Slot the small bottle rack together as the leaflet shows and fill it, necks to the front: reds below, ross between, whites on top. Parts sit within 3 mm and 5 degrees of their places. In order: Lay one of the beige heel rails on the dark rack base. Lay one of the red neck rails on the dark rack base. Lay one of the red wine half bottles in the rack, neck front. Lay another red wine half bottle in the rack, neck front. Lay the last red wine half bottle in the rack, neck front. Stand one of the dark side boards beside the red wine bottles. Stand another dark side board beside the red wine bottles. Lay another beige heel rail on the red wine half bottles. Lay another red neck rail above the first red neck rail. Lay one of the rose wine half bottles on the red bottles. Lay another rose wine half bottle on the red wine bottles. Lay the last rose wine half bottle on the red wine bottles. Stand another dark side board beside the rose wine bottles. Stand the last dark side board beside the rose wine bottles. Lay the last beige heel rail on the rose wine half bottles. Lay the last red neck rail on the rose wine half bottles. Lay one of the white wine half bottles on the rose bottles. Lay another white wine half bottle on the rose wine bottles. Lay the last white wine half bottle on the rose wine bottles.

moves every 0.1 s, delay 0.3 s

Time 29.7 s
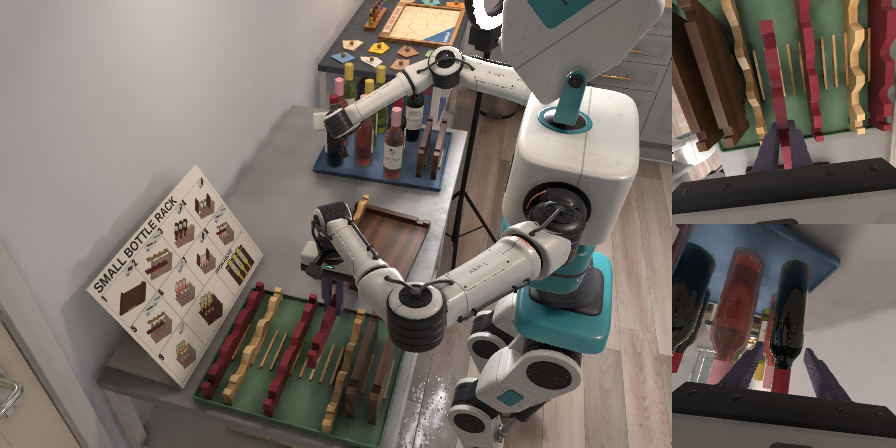C542 R495724621496547588400500495072e565662577 L495743456500600500405500532016e524666387

R500511499 L532495542500502499500
R500505500 L534497542501502499500e487498539
L535497541501502500500e490497540
R500500500 L536498540501502500500e492498543
L537499539e494501543
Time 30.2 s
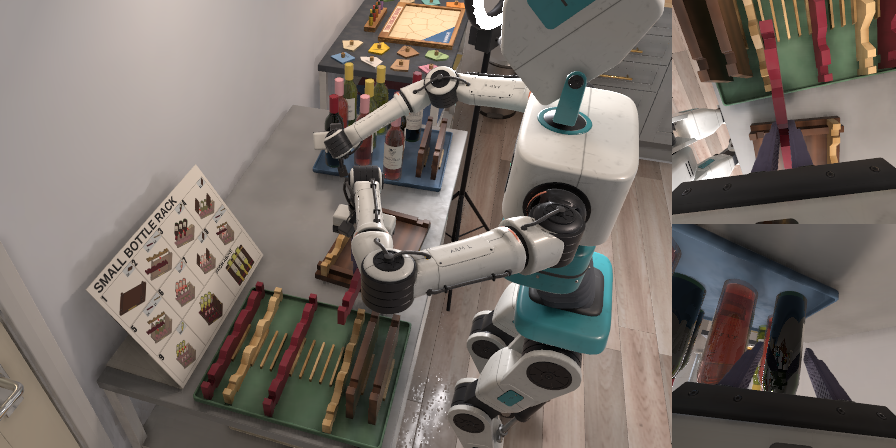C542 R495737621496547588400500495072e564673575 L512740480500600500407500536016e515665406

L536500537500502499500e497502545
L533503534e500503542
L525511526501501500500e502508532
L516519516e502511519
L507518508e501509508
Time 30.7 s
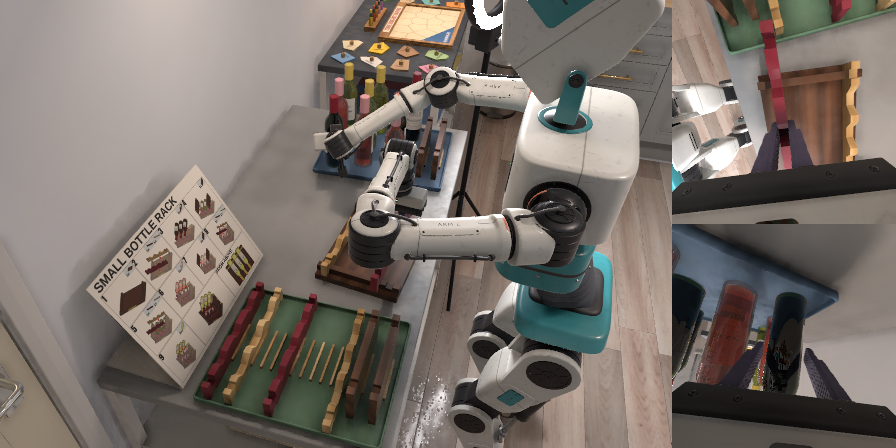C542 R495738621495547588400500495072e564673574 L532739502500600500408500539016e511665430

L502512503
L500506500
hold
L500500500
R500500500500500500460
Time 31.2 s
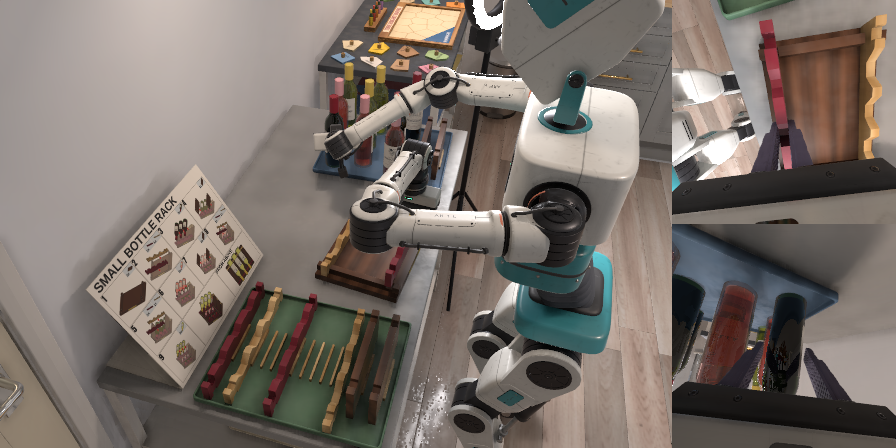C542 R495738621495547588400500495072e564673574 L540747510500600500408500539016e512669441

R500500500500500500460
R500500500500500500460
R500500500500500500460
R500499500500500500490
R500496500500500500490
R500492500500500500490
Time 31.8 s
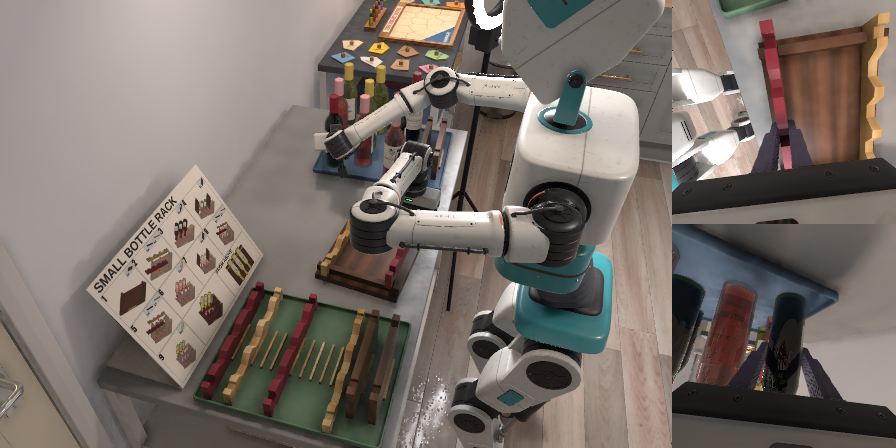C542 R495738621495547588400500495057e564673574 L540747510500600500408500539016e512669441

R500486500
R500484500
R500488499
hold
hold
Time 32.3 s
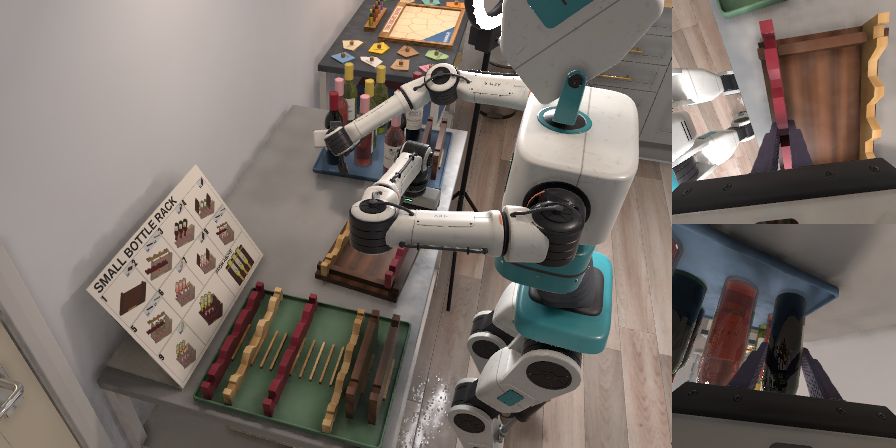C542 R495735621495548588400500494057e564671576 L540747510500600500408500539016e512669441

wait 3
L501501499
L501503499
L500506499500501500500
L500508500
L500509500
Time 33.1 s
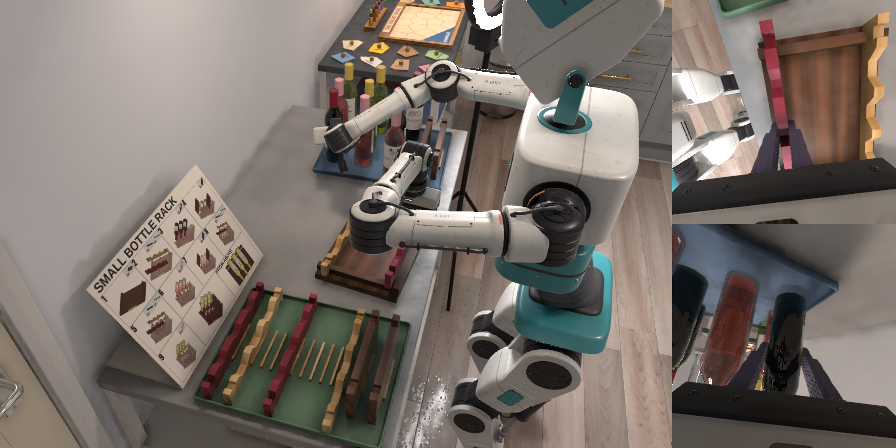C542 R495733621495547588400500495057e564669576 L540747510500600500408500539016e512670441

L501508500
L501508500
L500508500
hold
hold
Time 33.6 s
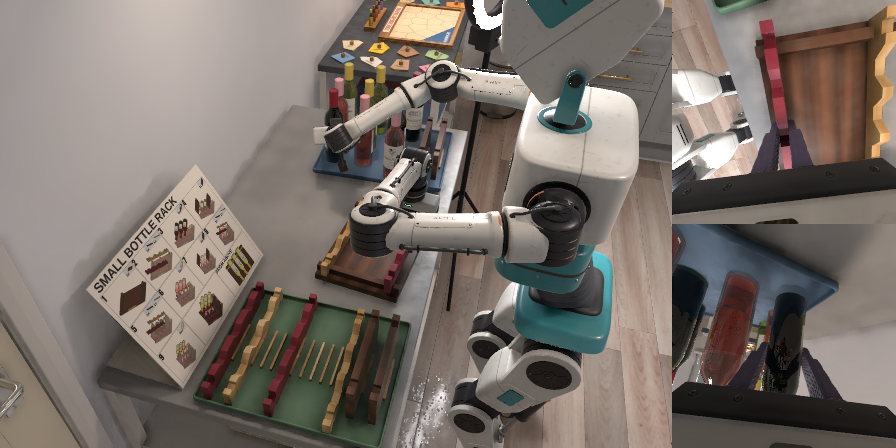C542 R495733621495547588400500495057e564669576 L540752510501600500408500540016e513672441

R500498500
hold
L500502499500500500514
hold
hold
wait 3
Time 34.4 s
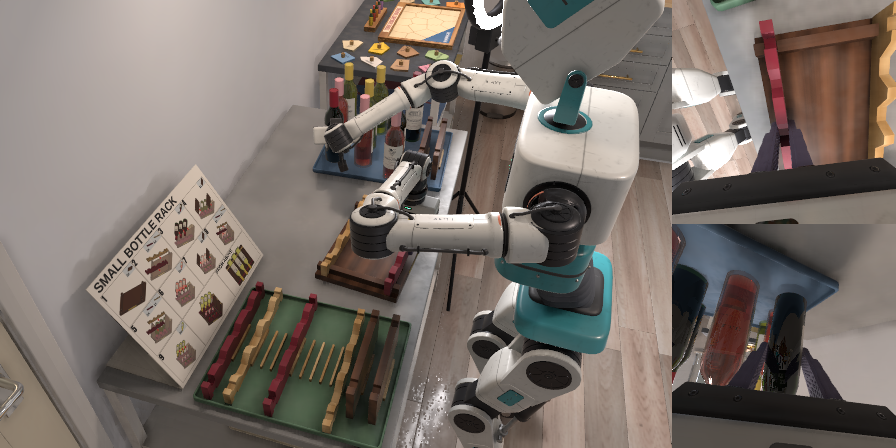C542 R495733621495547588400500495057e564669576 L540753510500600500408500540016e513673441

hold
hold
R500491497500500501500 L500494500
R500485492499501504500 L500488500
R500487476495504512500 L500480498
R500496460491507519500 L499476494
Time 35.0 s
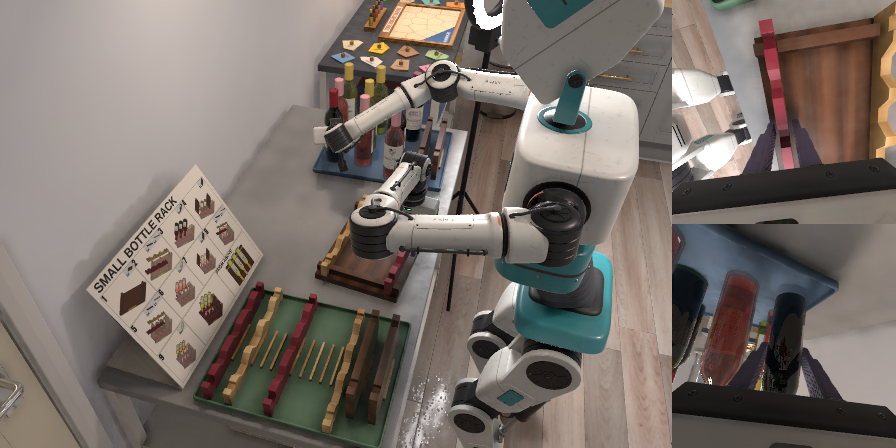C542 R495733621495547588400500495057e564669576 L540754510501600500408500540030e513673441

R500499452490509522500 L493477479500499500500
R500500450489510523500 L487481463500498500503
R500500449488511523500 L483483455500498500500e500487451
R500500449487511522500 L483485453499498500500e504487448
R501501449487512522500 L484486453499498500500
